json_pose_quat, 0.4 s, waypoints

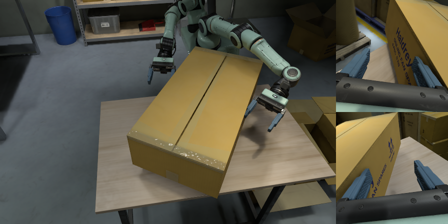R 280 580 189, 28 91 -30, 95 -30 -3, 91. L -46 889 194, 72 55 -42, 62 -78 5, 90. Camera 387 1482 861, -11 -72 -69, -99 16 -1
{"right": {"position": [0.280, 0.580, 0.189], "rotation": [0.359, -0.655, -0.471, -0.470], "gripper": 0.091}, "left": {"position": [-0.046, 0.889, 0.194], "rotation": [0.156, -0.791, -0.291, -0.515], "gripper": 0.090}}

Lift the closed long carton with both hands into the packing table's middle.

{"right": {"position": [0.265, 0.589, 0.169], "rotation": [0.396, -0.644, -0.451, -0.474], "gripper": 0.094}, "left": {"position": [-0.029, 0.880, 0.170], "rotation": [0.129, -0.781, -0.280, -0.543], "gripper": 0.094}}
